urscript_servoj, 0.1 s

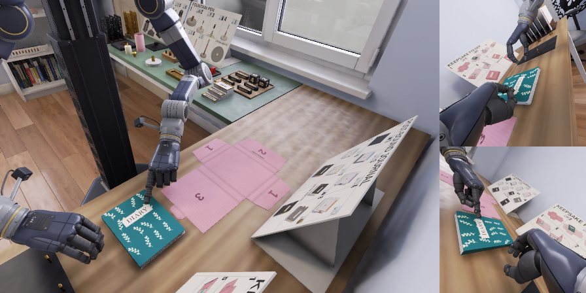R joints 79 48 -84 78 99 -52 -68, 522 -291 796, 25 25 -93, 66 66 36, 22, tips 15 28 125, 21 65 125, 4 66 126, -12 66 122, -27 68 109. L joints 35 29 -87 90 26 -34 4, 465 -80 764, 22 -26 -94, -61 72 -34, 0, tips 32 -78 95, 29 -106 124, 5 -40 64, -10 -37 58, -22 -37 55. Torso joints 540. Base. Camera 899 -299 1324, -52 56 -64, 70 71 5
servoj([1.3790, 0.8343, -1.4643, 1.3530, 1.7361, -0.9141, -1.1825]) # right
rq_move(195) # right
set_thumb([0.015, 0.028, 0.125]) # right
set_index([0.021, 0.065, 0.125]) # right
set_middle([0.004, 0.066, 0.126]) # right
set_ring([-0.012, 0.066, 0.122]) # right
set_little([-0.027, 0.068, 0.109]) # right
servoj([0.6166, 0.5069, -1.5257, 1.5687, 0.4486, -0.5984, 0.0718]) # left
rq_move(255) # left
set_thumb([0.032, -0.078, 0.095]) # left
set_index([0.029, -0.106, 0.124]) # left
set_middle([0.005, -0.040, 0.064]) # left
set_ring([-0.010, -0.037, 0.058]) # left
set_little([-0.022, -0.037, 0.055]) # left
set_torso([0.540])
set_base([0.000, 0.000, 0.0000])

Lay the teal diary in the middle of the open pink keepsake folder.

servoj([1.2895, 0.8314, -1.4885, 1.3518, 1.7039, -0.8228, -1.1173]) # right
set_ring([-0.012, 0.067, 0.122]) # right
servoj([0.6955, 0.6038, -1.5965, 1.5283, 0.6029, -0.5279, 0.0034]) # left
set_thumb([0.033, -0.078, 0.095]) # left
set_index([0.029, -0.110, 0.122]) # left
set_middle([0.005, -0.041, 0.064]) # left
set_base([0.000, 0.000, 0.0001])
